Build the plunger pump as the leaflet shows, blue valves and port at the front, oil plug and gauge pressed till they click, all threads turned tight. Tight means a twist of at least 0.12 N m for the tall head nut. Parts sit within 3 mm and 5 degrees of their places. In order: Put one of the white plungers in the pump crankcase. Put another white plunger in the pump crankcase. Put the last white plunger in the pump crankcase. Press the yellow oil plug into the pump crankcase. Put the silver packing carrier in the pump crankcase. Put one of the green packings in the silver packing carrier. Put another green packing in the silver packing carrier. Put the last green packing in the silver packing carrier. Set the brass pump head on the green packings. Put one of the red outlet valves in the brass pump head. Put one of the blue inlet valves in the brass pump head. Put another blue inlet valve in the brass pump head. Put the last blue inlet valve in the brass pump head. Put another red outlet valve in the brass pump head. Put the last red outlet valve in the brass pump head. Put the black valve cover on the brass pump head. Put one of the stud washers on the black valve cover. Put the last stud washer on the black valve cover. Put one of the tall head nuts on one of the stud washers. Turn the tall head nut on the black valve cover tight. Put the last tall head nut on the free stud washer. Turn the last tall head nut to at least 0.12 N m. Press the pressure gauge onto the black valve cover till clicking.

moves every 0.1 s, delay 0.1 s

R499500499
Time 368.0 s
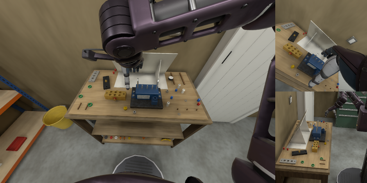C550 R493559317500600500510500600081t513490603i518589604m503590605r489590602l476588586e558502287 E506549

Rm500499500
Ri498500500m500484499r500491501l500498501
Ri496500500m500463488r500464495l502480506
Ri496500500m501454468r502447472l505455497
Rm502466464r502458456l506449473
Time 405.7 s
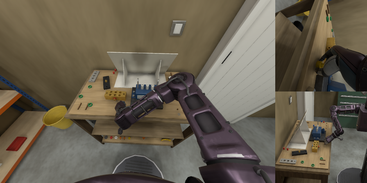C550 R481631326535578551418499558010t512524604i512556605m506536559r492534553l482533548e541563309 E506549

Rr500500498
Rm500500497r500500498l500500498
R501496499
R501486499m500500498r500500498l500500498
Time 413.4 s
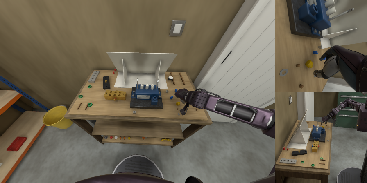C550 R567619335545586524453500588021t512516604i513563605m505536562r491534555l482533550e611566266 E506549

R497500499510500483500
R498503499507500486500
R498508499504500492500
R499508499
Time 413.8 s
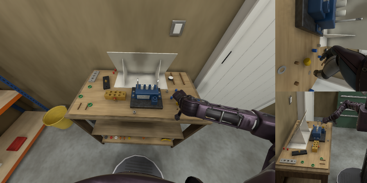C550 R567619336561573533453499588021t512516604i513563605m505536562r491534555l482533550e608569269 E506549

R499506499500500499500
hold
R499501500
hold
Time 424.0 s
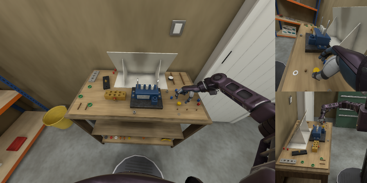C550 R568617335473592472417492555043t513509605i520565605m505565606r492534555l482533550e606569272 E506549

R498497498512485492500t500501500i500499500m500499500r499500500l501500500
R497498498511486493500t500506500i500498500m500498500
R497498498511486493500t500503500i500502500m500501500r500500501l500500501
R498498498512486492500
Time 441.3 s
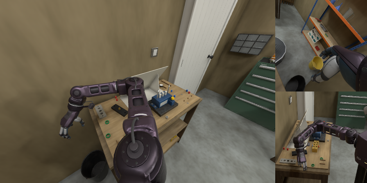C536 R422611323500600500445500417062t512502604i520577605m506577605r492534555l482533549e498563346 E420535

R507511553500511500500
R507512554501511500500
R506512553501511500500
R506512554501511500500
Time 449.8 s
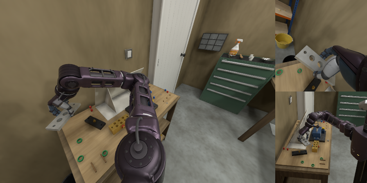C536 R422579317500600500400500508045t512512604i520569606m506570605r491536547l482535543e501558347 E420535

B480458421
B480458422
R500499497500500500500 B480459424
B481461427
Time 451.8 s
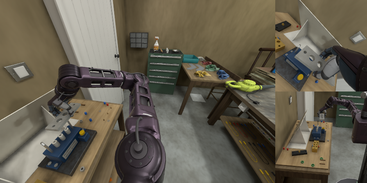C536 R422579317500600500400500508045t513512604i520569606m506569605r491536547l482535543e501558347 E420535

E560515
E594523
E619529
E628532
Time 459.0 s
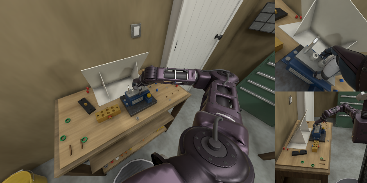C548 R500608352499600499448500585048t512510605i520570606m505570605r491536547l482535543e579562318 E468547

Rt500491500i500508500m500508500r500500501l500500501
Ri500504500m500506500r500498505l501498504
Rt500496500i500501500m500501500r500499504l500499503
Rl500498504
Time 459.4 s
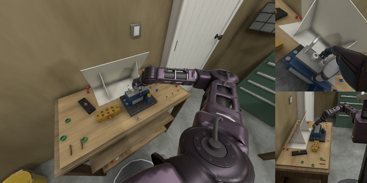C548 R500608352499600499448500585063t512502605i520577606m505577605r491534550l482534545e579562318 E468547

R500495499t500501500r500500502l500499503
R500489499l501499503
R499481499r500500502
R499476499r500500502
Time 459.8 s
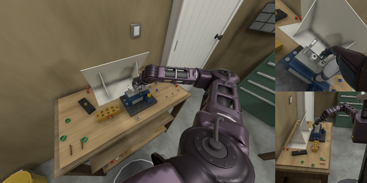C548 R500605352499600499448500585061t512502605i520576606m505575606r491534553l482533549e579562318 E468547

R499476499l500500501
R499479499r500500501
R499486499r500500501
R499493499
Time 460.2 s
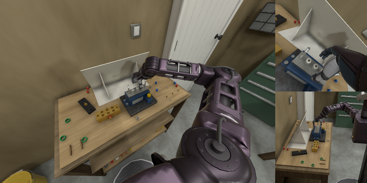C548 R500596352499600499448500585061t512503605i520576606m505575606r491534554l482533550e579559318 E468547

hold
Rr500499501
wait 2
Rt500499500i499501500m500496499
Rt500495500i497506500m499481492
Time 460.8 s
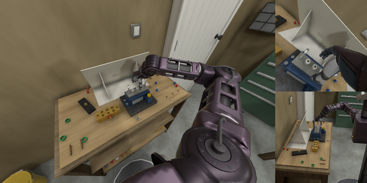C548 R500595352499600499448500585061t512502605i520576606m505574605r491533556l482533550e578559318 E468547

Rt500490500i494510499m499468477
Rt500489499i494510498m500469466
Ri496506498m500482468
Rm500494484
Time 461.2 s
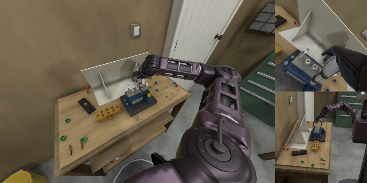C548 R500595352499600499448500585060t512491604i514588604m504538571r491533556l482533550e578559318 E468547

Rm501498492
Rm501500496
hold
Rm500500499
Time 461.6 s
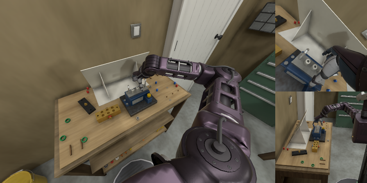C548 R500595352499600499448500585060t512490603i513589604m505537562r491533556l482533550e578559318 E468547

R499499499t500507501i499493502
R493494497501499499500t500515501i499482502
R485488494502497498500t500514501i500484501e487494510
R473481490502495497500t500511500i500489500e478487516
R464477486503494496500t500507500i500496500
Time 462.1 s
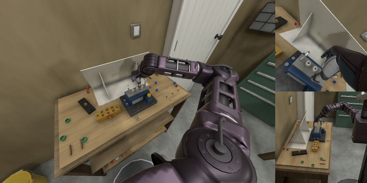C548 R497593351500600500447500585040t512503605i512573606m505537562r491533556l482533550e576558320 E468547

R456477483503493495500t501508500i501494500m500500499r500500499
R452481481503493495500t500502500i500497500m500499500r500501500e454464518
R449485480504492494500t500503500i500497500m500500501e450457514
R448490479505491494500t500505499i500494499m500501500e446462509
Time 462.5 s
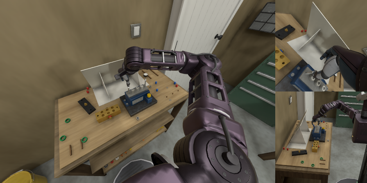C548 R481584345506600505439500579028t513511605i513567606m505536562r491534555l482533550e560548328 E468547

R447496478505491495500t501515498i502485498m500500498r500500498l501501498e445468505
R447501478505492496500t500502500i500497500m500500499r500499500l501500500e442465498
R448506478504492496500t499496501i499505501m500500501e442471494
R448510479504493496500r500500501l500500501e442482492
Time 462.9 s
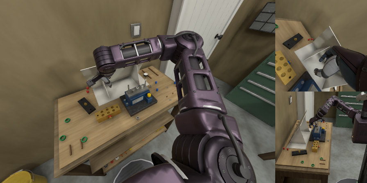C548 R457582336514598514429500570016t513519604i513559605m505536561r491534555l482533549e530530329 E468547

R450516480505492496500t500497500e445500494
R451521480507491496500e445510493
R453527480507490497500e448516491
R455530480506490497500e451517488
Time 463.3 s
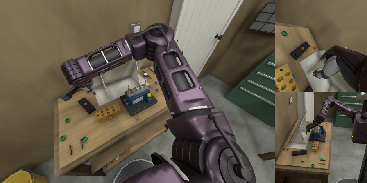C548 R439588329518596522422500563024t512514605i512565606m505537563r492534556l482533550e513530327 E468547

R457531481506491497500
R457530481506491497500
R456531481506491497500
R456532481506491497500e459535478
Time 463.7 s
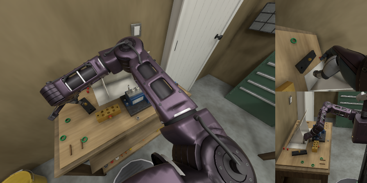C548 R419602321519592533414500551024t513514604i512565606m505537563r491534556l482533550e488540318 E468547

R456532481506492497500e465546478
R458530482506492498500
R465529485505493498500
R473527488504494498500e482547478
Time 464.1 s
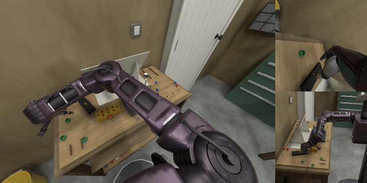C548 R404612315520589542409500542024t513514604i512565606m505537563r491534556l482533550e477553310 E468547

R485522493503496499500e494543488
R495519498e498531493
R500511501e501515498
R501506500e503511500
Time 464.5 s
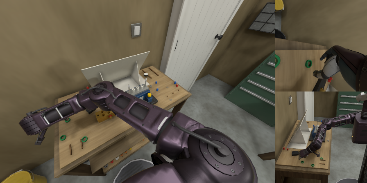C548 R396622312519586547407501537024t513514604i512565606m505537563r491534556l482533550e472567303 E468547

R501502500
hold
hold
hold
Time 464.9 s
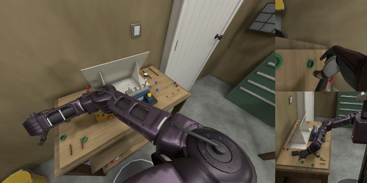C548 R396623312519586547407500537024t513514604i512565606m505537563r491534556l482533550e473570303 E468547

hold
hold
R501500499
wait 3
R501507498t500501500i500499500e500509498
R501514497e502518496
R501517497e501522494
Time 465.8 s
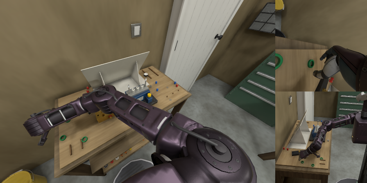C548 R396625312519586547407500537024t513514604i512564606m505537563r491534556l482533550e473571303 E468547

R500516498t500505500i500494500e502520494
R500511499e502513496
Rt500505500i500493500
R501502499t500504500i500493500
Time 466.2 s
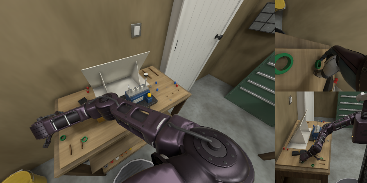C548 R396631311519586547407500537019t512517604i512561606m505537563r491534556l482533550e474578301 E468547

R501502500500501500500t501504500i501491499
R501502500t501505500i502490499
Rt501505500i502489499
Rt501503499i501493498
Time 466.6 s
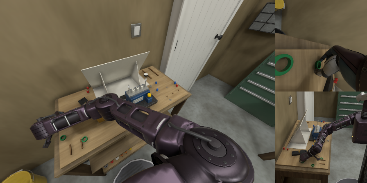C548 R396631311519586547407500537015t512520605i512558606m505537563r491534556l482533550e474579301 E468547

Rt501507498i502489497m500500498r500500498l500500499
Rt501509498i502488497m500500497l500500498
Rr500500497l501500498
Rm500500497l501500498
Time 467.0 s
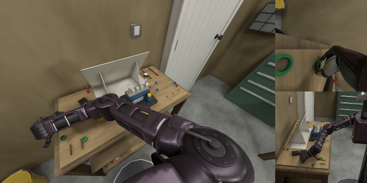C548 R396631311518586547407500537013t512521604i512557606m505537560r492534554l482533549e474579301 E468547

R501497500r500500498l501500498
R502487500
R509476503t501507499i501491498m500500497r500500498l500500498
R521469507t501505499i501493498e516482526
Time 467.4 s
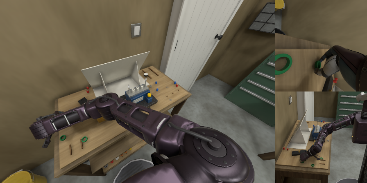C548 R396629311519587547407500537013t512521605i513556606m505537558r492534552l483533547e474578302 E468547

R531466512500501500500r500501499l500501499e522466534
R538465515500502500500t500506499m500500501e525453535
R541465515t500508498m500500501e529447532
R543464515499502499500t500509498i501493498
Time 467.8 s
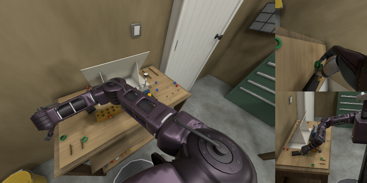C548 R407616316518586547408499538014t513520605i513555606m505537556r492534550l482534545e482566314 E468547

R542464515i501492498m500500499r500501499e532445520
R541465516499502499500t500509498i501490498l500500499e531438512
R542465516m500500498r500501498e534436506
R542465515500502499500e536441500
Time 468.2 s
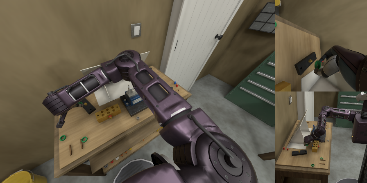C548 R426600323519587546408499540013t513521604i513556606m506537556r492535550l482534545e499537324 E468547

R542464515500502499500e539442495
R543466515499502499500e543452494
R544469516499502499500e548468498
R546474517500502499500e553482501
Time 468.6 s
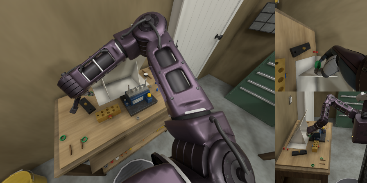C548 R441588329520587546409499541013t513521604i512556606m506537555r492536548l482534544e511521323 E468547

R549480519500502499500e556491502
R550486519500502500500
R551491519500502500500
R551496519500502499500
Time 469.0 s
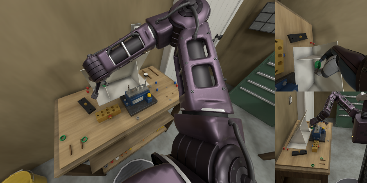C548 R461579337521587545410500543013t513521604i512556606m506537555r492536548l482534544e534517324 E468547

R551499519
R551502519500502499500
R550506519t501508499i501491498e556530490
R549513519500502500500t501507499i501492498e554538488
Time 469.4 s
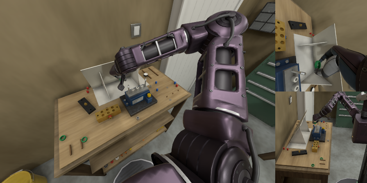C548 R484579347523587544411500545013t513521604i512556606m506537555r492536548l482534544e564527321 E468547

R545519517t500506499i501493498m500500501r500500501e547544487
R542524516i501494499l500500501e540544485
R532525512500501499500m500500502r500499501e530533486
R520525507500502499500r500499501e518523491
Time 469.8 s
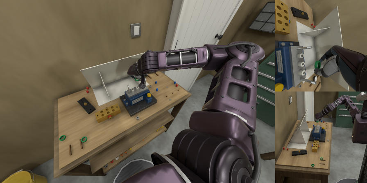C548 R501586354523587544411500546014t513520605i512556606m506537555r492536549l482534544e578540317 E468547

R508520502i501493498e506515497
R502513500
R500509500
R499506499
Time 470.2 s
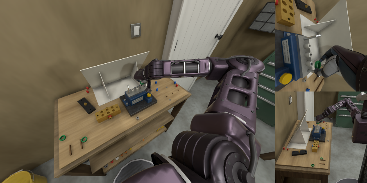C548 R507594356524587543412500548014t513520605i513556606m506537556r492535550l482534545e582547315 E468547

R499505499
R499504499
hold
hold
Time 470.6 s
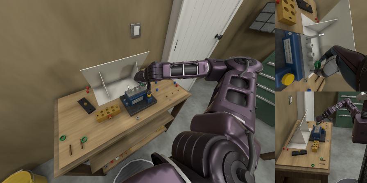C548 R507597356524587544412500548014t513520605i513556606m506537557r492535550l482534545e582548315 E468547

R499500499
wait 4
R498499499
hold
hold
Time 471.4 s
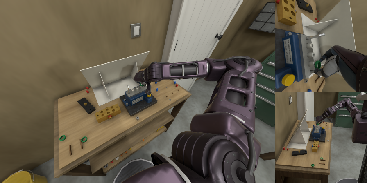C548 R506597356524587544412500548014t513520605i513556606m506537557r492535550l482534545e582548315 E468547

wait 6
R499503499501500499500
R498507500501500498500
R498508500
R499508499
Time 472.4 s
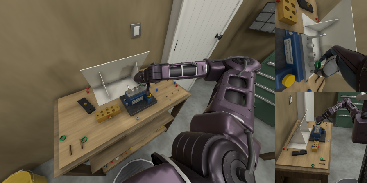C548 R506598356525586544412501548014t513520605i513556606m506537557r492535550l482534545e581548316 E468547

R499509499
R499512499
R499511499
R500509499
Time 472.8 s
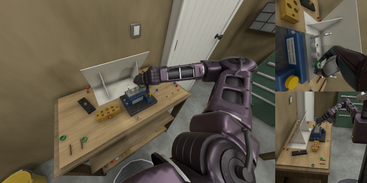C548 R506602356526586544412502548014t512520605i513556606m506537557r492535550l482534545e580549317 E468547

R500505499
hold
hold
hold
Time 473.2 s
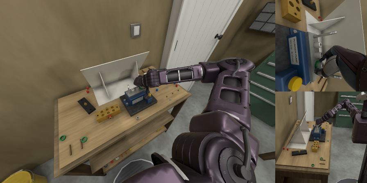C548 R506605356526586544412501548014t512520605i512556606m506537557r492535550l482534545e580549317 E468547

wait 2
Rt501504499i501495499l500500501
R499499499t500501500i500499500l500500501
Rt500499500i500501500l500500499
Rt500496500i500503500l500500499
Rt500495500i500506500
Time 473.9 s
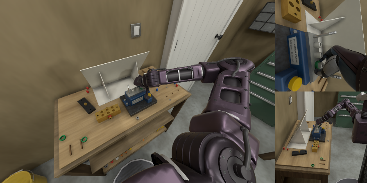C548 R506604356526586544412501548015t512520605i512558606m506537557r492535550l482534546e580549317 E468547

Rt500494500i500508500m500500502r500500502l500500501
Rt500498500i500505499m500500504
Ri500501499m500500504l500500501
R499495499t500499500i500501500m500500503r500500502l500500501
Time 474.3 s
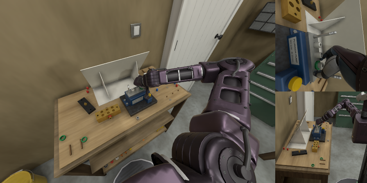C548 R506604356526586544412501548024t512514605i512565605m506537559r492534552l481534546e580549317 E468547

R499486498i500501500l500500501
R494475494499501501500m500500501r500500502l500500501
R486467487497502502500r500499502l501499503
R478463481496502503500
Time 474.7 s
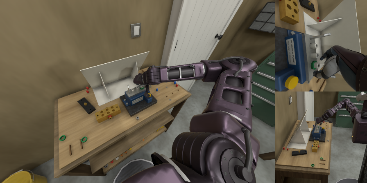C548 R505599355525586544412501548025t512513605i512565605m506537562r492534554l481534547e580548317 E468547

R472463476495503503500
R467468471494503503500l500500501
R463476467493503504500e466472513
R461486465493503504500e461465510
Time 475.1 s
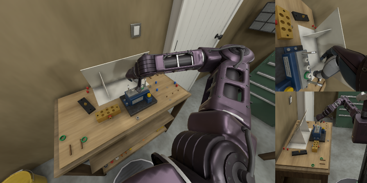C548 R493584344522591535415501552025t512513605i512565605m506537562r492533555l482533550e568537322 E468547

R460494463494503504500e456463508
R459501463495503504500e450464505
R459506463494503504500e447470503
R460511463494503504500e445474500
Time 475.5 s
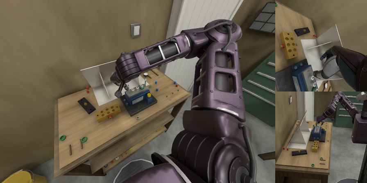C548 R479582331519594528417500555025t512513605i512565605m506537562r492533555l482533550e554525324 E468547

R462515465494503504500e446486500
R464520466494503505500e447497501
R465526467494503506500e446501498
R466530469494503505500e446507497
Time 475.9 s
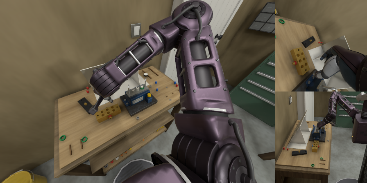C548 R461589314514597518420500559025t512513605i512565605m506537562r492533555l482533550e525518324 E468547

R467531469494503505500e449517499
R467532469494503505500e451523498
R468532470495503505500e452523493
R467532470495503505500e454526491
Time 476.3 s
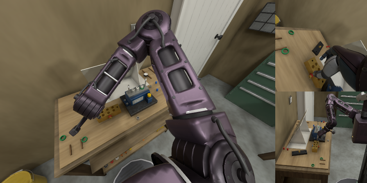C548 R450601303509599510422501563025t512513605i512565605m506537562r492533555l482533550e509524323 E468547

R467532469495503505500e457529490
R470531471495502505500
R475530476496502505500
R483526484497502503500
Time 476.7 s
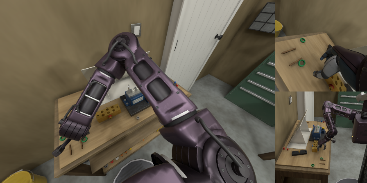C548 R436614291503600503425500566025t512513605i512565605m506537562r492533555l482533550e491535318 E468547

R492520492
R498512497
R500506499
R500503499
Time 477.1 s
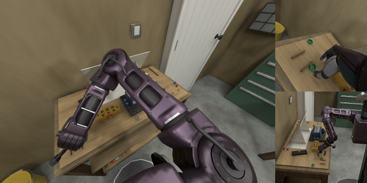C548 R432623286501600500426500567025t512513605i512565605m506537562r492533555l482533550e485544317 E468547

hold
hold
hold
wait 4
R501507499t501504500i501497500
